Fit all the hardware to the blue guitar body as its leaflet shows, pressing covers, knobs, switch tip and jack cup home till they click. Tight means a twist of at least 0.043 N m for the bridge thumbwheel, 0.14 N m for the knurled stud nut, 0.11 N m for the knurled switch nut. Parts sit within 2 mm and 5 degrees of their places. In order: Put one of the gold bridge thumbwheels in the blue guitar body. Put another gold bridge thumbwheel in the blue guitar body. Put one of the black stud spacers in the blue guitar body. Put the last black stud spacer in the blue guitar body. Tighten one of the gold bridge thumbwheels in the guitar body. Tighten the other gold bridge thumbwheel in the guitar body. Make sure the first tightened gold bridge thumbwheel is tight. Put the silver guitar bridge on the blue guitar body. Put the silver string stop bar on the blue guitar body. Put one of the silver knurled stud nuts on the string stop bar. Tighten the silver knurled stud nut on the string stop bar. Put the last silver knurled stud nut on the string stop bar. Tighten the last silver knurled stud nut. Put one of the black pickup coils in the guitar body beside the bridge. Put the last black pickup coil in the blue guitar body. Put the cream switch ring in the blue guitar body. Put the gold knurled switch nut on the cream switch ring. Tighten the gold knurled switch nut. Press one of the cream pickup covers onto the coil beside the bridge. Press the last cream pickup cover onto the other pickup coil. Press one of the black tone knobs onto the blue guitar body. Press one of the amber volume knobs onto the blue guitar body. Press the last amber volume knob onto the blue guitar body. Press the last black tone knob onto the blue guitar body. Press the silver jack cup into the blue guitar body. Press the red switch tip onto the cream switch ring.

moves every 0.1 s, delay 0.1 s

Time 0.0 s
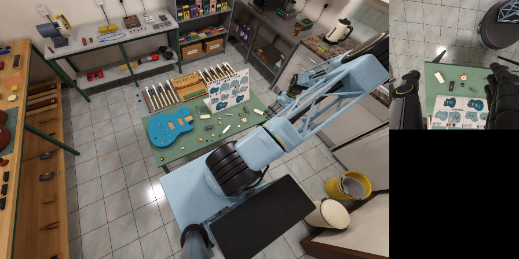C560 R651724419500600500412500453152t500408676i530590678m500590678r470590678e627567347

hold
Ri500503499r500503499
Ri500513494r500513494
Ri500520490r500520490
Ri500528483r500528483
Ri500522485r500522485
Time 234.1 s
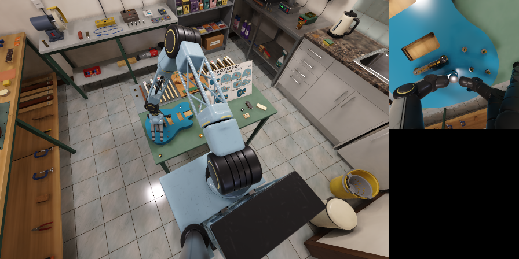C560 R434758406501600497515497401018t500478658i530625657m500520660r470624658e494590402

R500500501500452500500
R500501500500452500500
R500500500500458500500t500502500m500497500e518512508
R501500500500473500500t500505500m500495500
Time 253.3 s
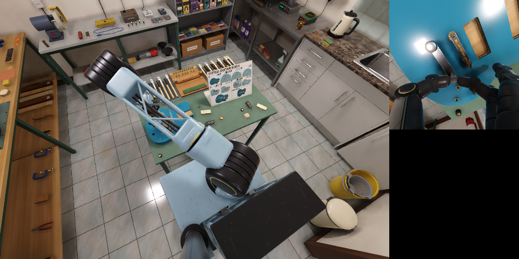C560 R434759407506600499598494480012t500480658i530595676m500516660r470594676e432587355

R501501500500512499500
hold
hold
R501500500
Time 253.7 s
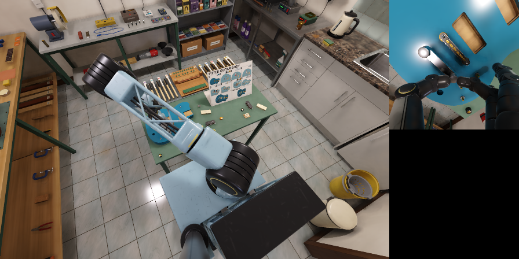C560 R434759407506600498594494467012t500480658i530595676m500516660r470594676e431588353

hold
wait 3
Rt500507497m500489494
Rt500502499m500497498
Rt500499500m500501500
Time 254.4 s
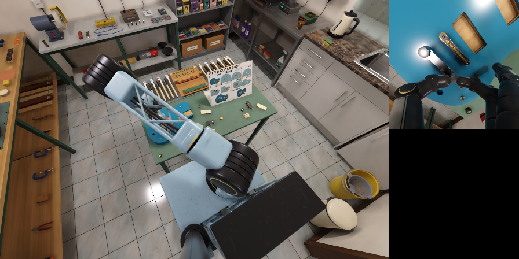C560 R434759407506600498594493467012t500480658i530595676m500515660r470594676e431588353

hold
Rt500498500m500502500
R500500500m500502500
Rt500497500i500504498m500503500r500504498
hold
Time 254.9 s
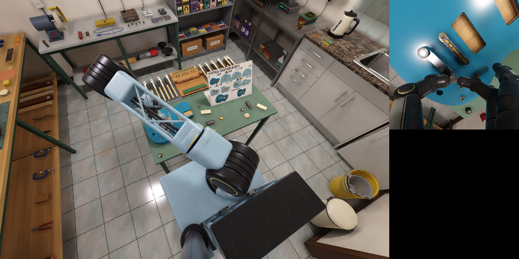C560 R435759407506600498594493467017t500478658i530596675m500518660r470596675e431588353

Rt500499500i500514493m500502500r500513494
Rt500501500i500519489r500515492
Ri500519488r500520488
Ri500514489r500517488
Ri500510492r500512491
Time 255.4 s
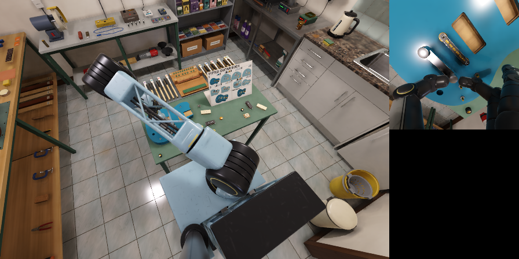C560 R435759407506600498594493467018t500478658i530616664m500519660r470614665e430588353

R500499500r500507494
R500494500i500504497
R503488501500497500500t500498500m500502500
R512484502500487501500t500495500m500506500r500501499
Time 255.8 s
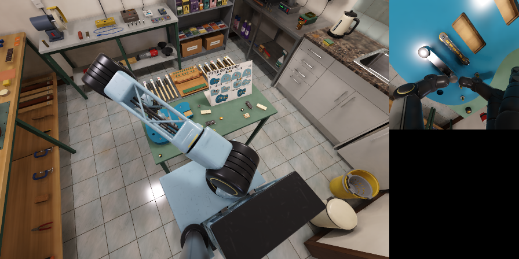C560 R435758406506600498594493467018t500478658i530624657m500520660r470623658e431586352

R523485504500475501500t500491500m500509500r500501499
R533488507500465500500t500489501m500511500
R539492507500459500500t500488502m500511502
R541496507500456500500t500488507m500512507
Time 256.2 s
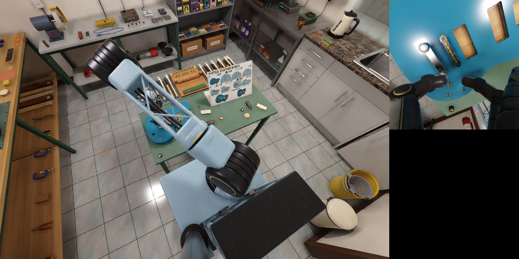C560 R444752408506600501600494505036t500469658i530624657m500529660r470624657e443576363

R542498508499455501500t500487512m500512512
R543499508499455501500t500487515m500512515
R543499507499455500500t500488512m500510511
R543500507500454500500t500489507m500510506
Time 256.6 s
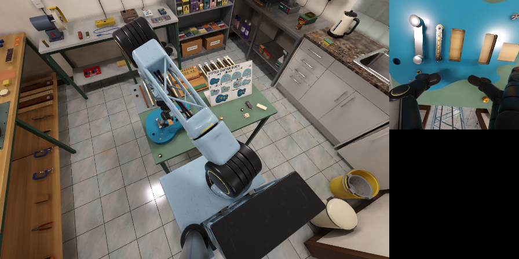C560 R461751412504600503577495564068t500454672i530624657m500545675r470625657e464570379

R542500507500453501500t500490502m500509502
R544500508499453501500
R545500509499454500500
R545500508499454500500
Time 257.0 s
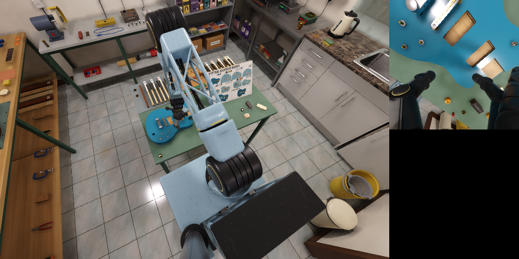C560 R479751415501600505519495598090t500442676i530624657m500555678r470625657e486568391

R544500508499453500500
R544500508499453500500
R545501508499453500500
R544502508499453500500
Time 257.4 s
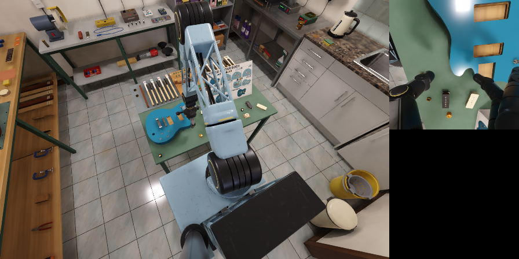C560 R496752418498600503454496588090t500442676i530624657m500556678r470625657e508568398

R545503508500453500500
R544505508500453500500
R544507508500453499500
R543510508500454499500
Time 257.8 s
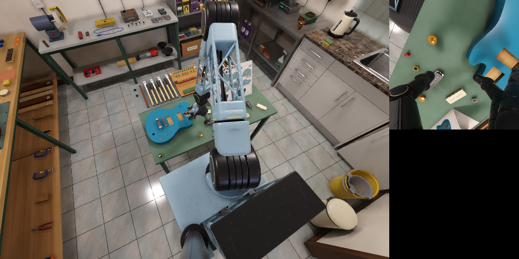C560 R514753421497600501408496539090t500442676i530624657m500556678r470625657e531571402

R542513508500455499500
R537518507500461500500
R529522506500468500500
R517522503500481500500
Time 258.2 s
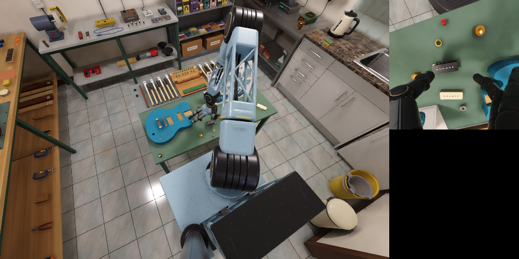C560 R530759424497600499402497480090t500442676i530624657m500556678r470625657e551579403

R507517502
R500510500501499500500
hold
hold
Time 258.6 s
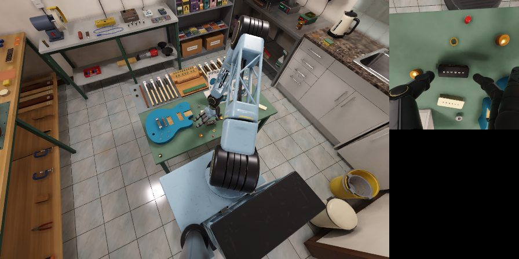C560 R533765425497600499405497468090t500442676i530624657m500556678r470625657e552583405

hold
R501501500
R500503499500501499500
R500504499
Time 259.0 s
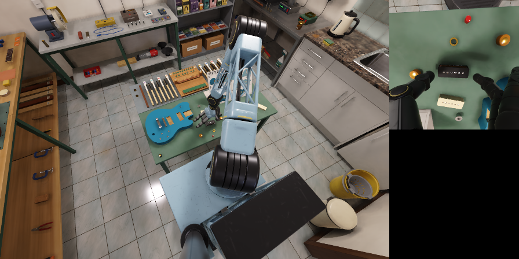C560 R534766425497600499405497468090t500442676i530624657m500556678r470625657e551584405

R499504499
R501504500
R501505500
R500505500
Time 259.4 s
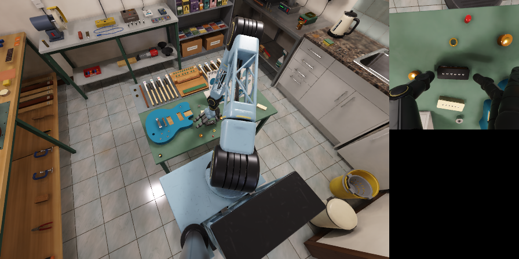C560 R534767425498600499405498469090t500442676i530624657m500556678r470625657e549585406

R499504499
R500504500
R500504500
R500504500
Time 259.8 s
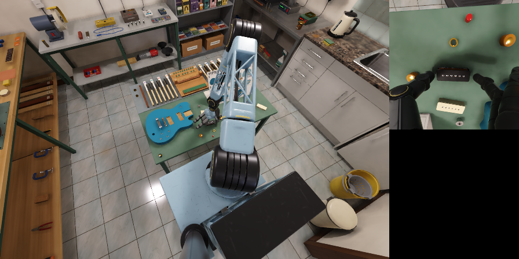C560 R534769425498600499405498469090t500442676i530624657m500556678r470625657e548587406

R500503500
R500503500
hold
hold
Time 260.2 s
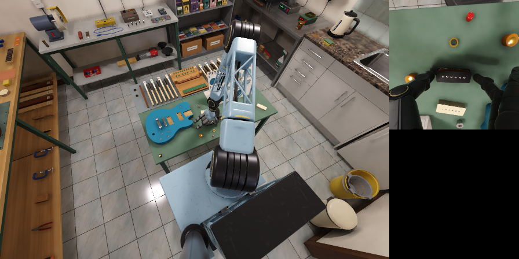C560 R534771425498600499405498469090t500442676i530624657m500556678r470625657e548588407

Rt500499500m500499500
Rt500502500m500496500
Rt500503500m500495500
Rt500504500
Rt500505500m500495500
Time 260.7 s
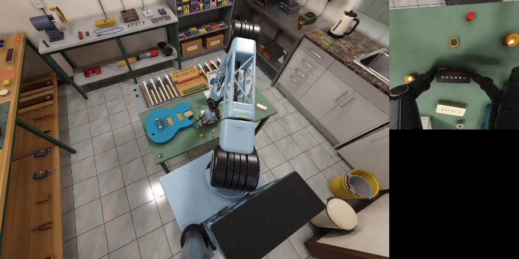C560 R534771425498600499405498469085t500443676i530624657m500552678r470625657e548588407

Rt500505500m500495500
Rt500505500m500495499
Rt500501500m500499500
Rt500503500i500499501m500495499r500498502
Rt500505500i500494505m500491499r500494505
Ri500491508r500493506
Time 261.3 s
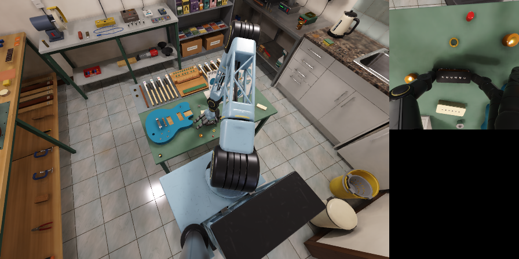C560 R534771425498600499405498469079t500447676i530624658m500549678r470624657e548588407

Rt500506500m500491500r500492506
Ri500492506r500492506
Ri500493505r500492506
Ri500493505m500491499r500492505
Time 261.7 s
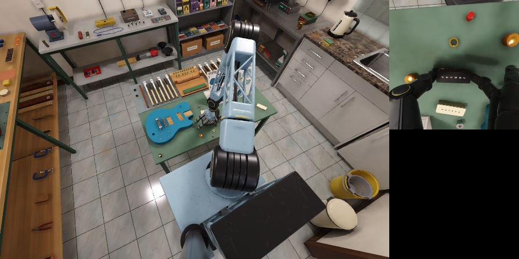C560 R534771425498600499405498469077t500447676i530614666m500548678r470614665e548588407

R500499500i500493504r500492505
R500495499i500495503r500492505
R500489499500501500500i500496502r500492504
R493479500500504500500i500495503r500492504
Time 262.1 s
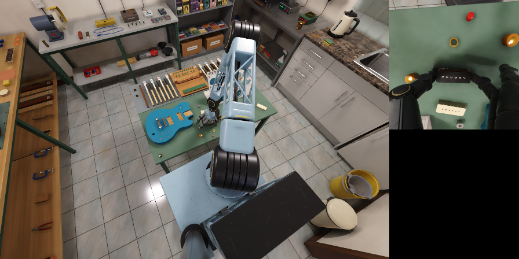C560 R534770425498600499405498469077t500447676i530606671m500548678r470605671e548586406

R483470500500508500500
R464469501500516500500
R447474501499525500500
R435482501499531500500
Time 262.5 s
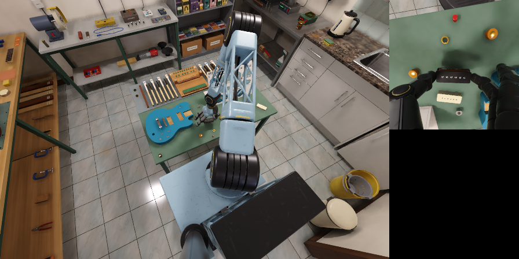C560 R524759425498600500401498485077t500447676i530602674m500548678r470599674e538576404

R432487501500533500500
R431491501500533500500
R429494501500533500500
R430497502500533500500
